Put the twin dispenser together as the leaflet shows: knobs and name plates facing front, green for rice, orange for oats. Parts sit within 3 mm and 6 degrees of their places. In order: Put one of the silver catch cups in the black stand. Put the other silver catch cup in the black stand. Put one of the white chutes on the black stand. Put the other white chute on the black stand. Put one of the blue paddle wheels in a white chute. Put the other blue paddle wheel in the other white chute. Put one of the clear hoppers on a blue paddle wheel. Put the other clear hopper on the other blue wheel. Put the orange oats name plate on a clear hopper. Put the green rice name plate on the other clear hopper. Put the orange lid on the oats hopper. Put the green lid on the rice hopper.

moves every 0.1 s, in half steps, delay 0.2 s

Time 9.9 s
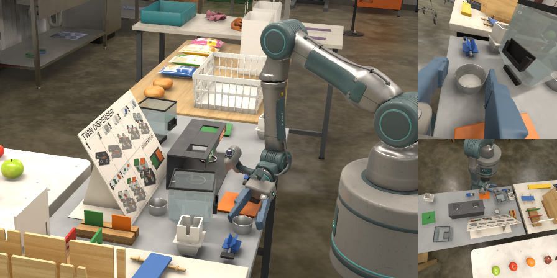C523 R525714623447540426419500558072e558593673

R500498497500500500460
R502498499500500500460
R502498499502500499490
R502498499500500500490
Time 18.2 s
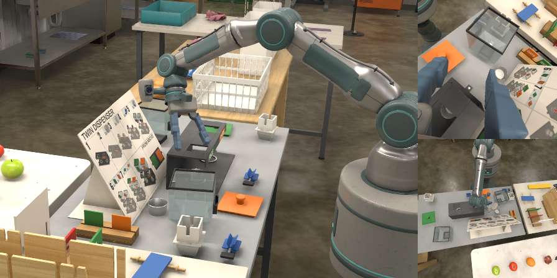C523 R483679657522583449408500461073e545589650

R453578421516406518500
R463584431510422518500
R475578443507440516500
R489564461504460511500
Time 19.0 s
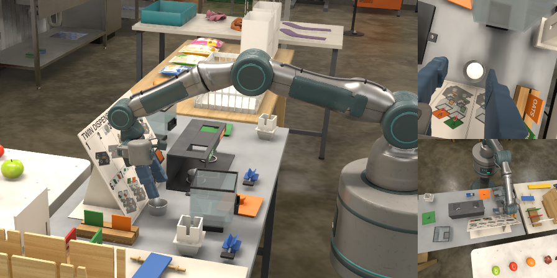C523 R469706635534594493477501403073e533606626

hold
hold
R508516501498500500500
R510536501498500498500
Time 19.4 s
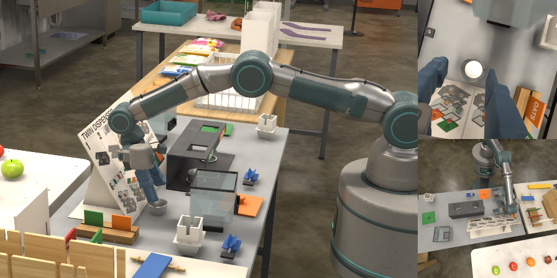C523 R469707635534594493478501402073e533606626

R511548505
R506544509
R506526509
hold
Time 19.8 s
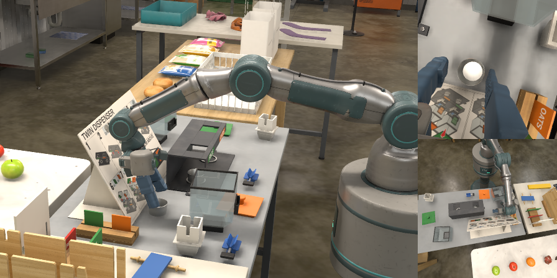C523 R470714635535593492478500402073e532611627

hold
R502496500500500500460
R502498500500500500460
R502498500500500500460
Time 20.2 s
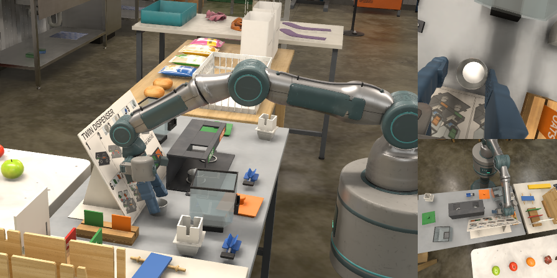C523 R470717636534594492478500402073e532612627

R504496501500500500460
R504496501500500500490
R504496501500500500490
R502496500500500500490
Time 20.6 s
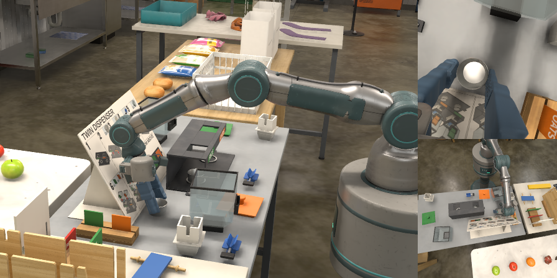C523 R470717636535593492478500402056e532612627

hold
hold
hold
hold
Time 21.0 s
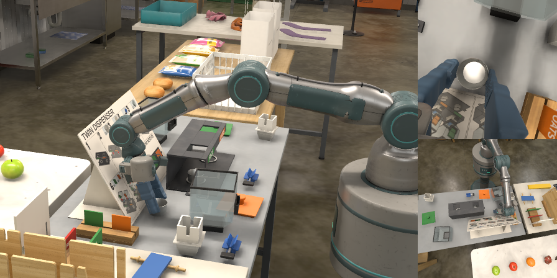C523 R470717636535593492478500402056e532613627

hold
hold
R504496501
R505496503
R505496505
R505496503
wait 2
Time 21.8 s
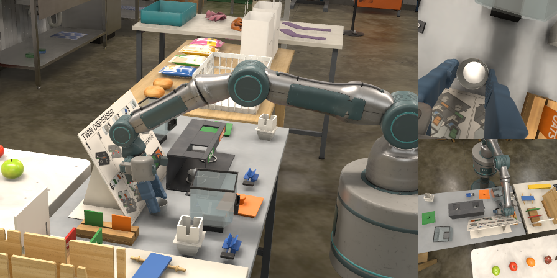C523 R471717636535593492478500402056e532612627

R504480501
R505460503500502502500
R506438513500510502500
R513426526500522500500
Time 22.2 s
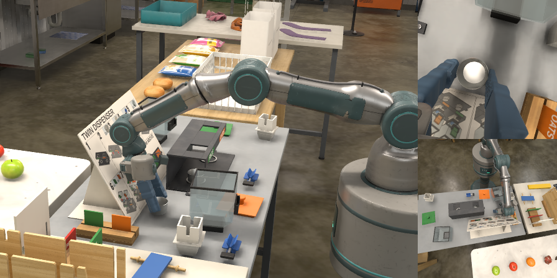C523 R471713636534594492477500403056e532609627

R525414548498538498500
R537406568498552500500
R547404581500566500500
R553408585500578500500
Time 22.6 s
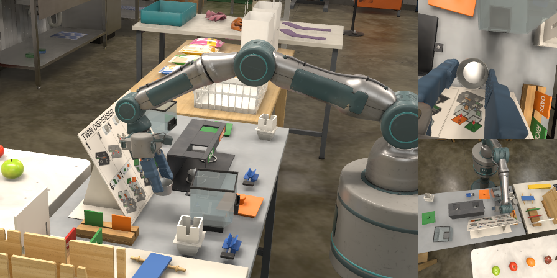C523 R475698645531594484455500411056e538595634

R559416588499586498500
R563424594499590498500
R566434597501594498500
R570442598501598498500
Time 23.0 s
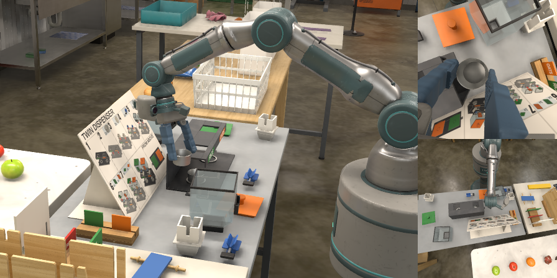C523 R487679665515593468409500458056e551576647

R574452601503598499500
R576462604502596499500
R577478606502592498500
R578490607502588500500
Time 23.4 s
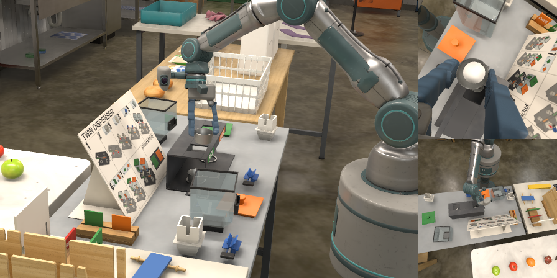C523 R500671683495594465401501517056e569562657

R578508608502582500500
R577522608502574499500
R572542604502562499500
R567556600502552499500
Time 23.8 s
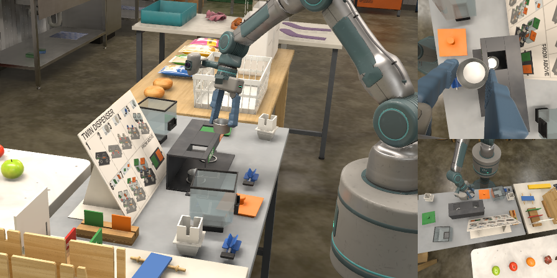C523 R515673705477593473427502569056e582556665

R561572593503532497500
R554584587
R545596578
R536604567
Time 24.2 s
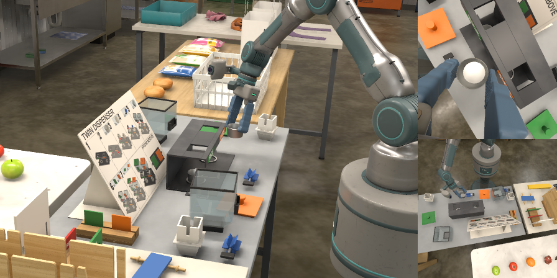C523 R528686724472594480447502585056e587564677

R526600551
R517590537
R509568520
R503550508
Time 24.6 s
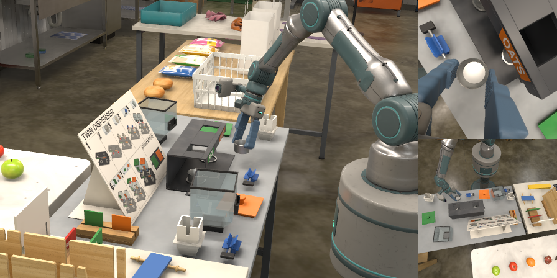C523 R534708737472594480446502584056e586580689

R501524501
R501508499
hold
hold
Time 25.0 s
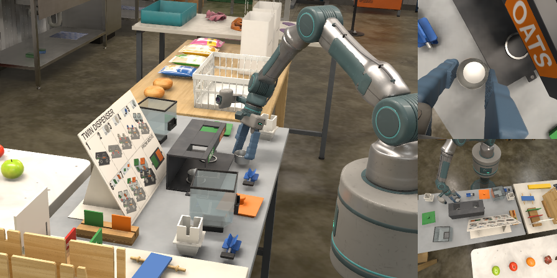C523 R534714738472594481446501584056e585585691

hold
hold
R497496495
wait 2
R503498497499502502500
hold
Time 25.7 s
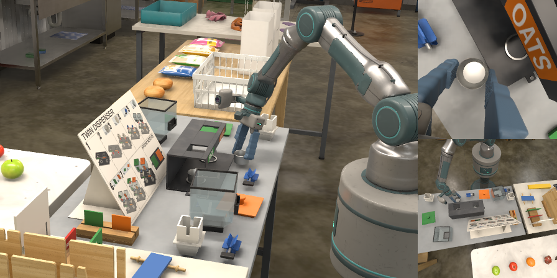C523 R534714737472594481446501584056e585585691

hold
R500498497
R500502494
R501506493
R502508491
